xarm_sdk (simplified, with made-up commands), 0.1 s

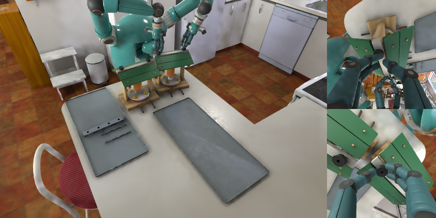R 342 -35 265, 0 0 -100, -63 78 0, 20, tips 0 -20 145, 12 16 145, -12 19 146. L 386 124 281, -20 -37 -91, 89 -46 0, 4, tips 0 11 146, 12 -10 146, -12 -10 146. Base. Camera 1319 -614 874, -61 39 -69, 53 85 0
right.set_servo_cartesian([342.4, -34.6, 265.1, -179.8, 0.1, -141.0])
right.set_gripper_position(135)
right.move_thumb(0.0, -19.7, 144.8)
right.move_index(11.5, 15.9, 145.3)
right.move_middle(-11.5, 18.9, 146.0)
left.set_servo_cartesian([385.7, 123.9, 280.6, -179.8, 24.7, 62.6])
left.set_gripper_position(27)
left.move_thumb(0.0, 11.0, 145.6)
left.move_index(11.5, -10.2, 146.5)
left.move_middle(-11.5, -10.1, 146.4)
base.move(0.0, 0.0, 0.0)

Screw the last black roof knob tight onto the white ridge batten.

right.set_servo_cartesian([343.9, -34.5, 266.8, -179.8, -0.1, -120.3])
right.set_gripper_position(183)
right.move_thumb(0.0, -24.2, 144.8)
right.move_index(11.5, 22.0, 145.3)
right.move_middle(-11.5, 24.0, 146.0)
left.set_servo_cartesian([385.6, 124.1, 277.7, -179.6, 24.7, 62.7])
left.set_gripper_position(45)
left.move_thumb(0.0, 11.0, 144.8)
left.move_index(11.5, -15.8, 148.7)
left.move_middle(-11.5, -9.7, 146.4)
base.move(-0.1, 0.2, 0.0)
